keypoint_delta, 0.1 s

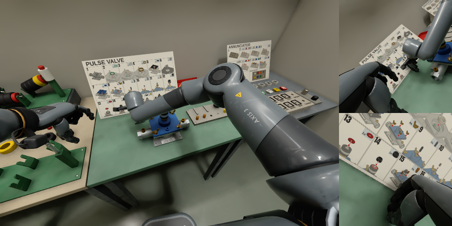R -181 517 499, 0 100 1, -15 -1 99, 21, tips 17 27 123, 25 64 124, 6 64 124, -13 40 60. L -290 316 249, 3 98 19, -10 20 -98, 46, tips 17 -4 124, 27 -89 125, 6 -44 75, -13 -40 66. Base. Head -8 45. Camera 535, 0 71 71, 100 0 0

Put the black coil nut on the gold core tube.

R500496500497500515502500485t501509498i500497499m500496499r500501497 L500500500499501496500499505t500500500i500500500m500500500r500500500 B500500500 E500500
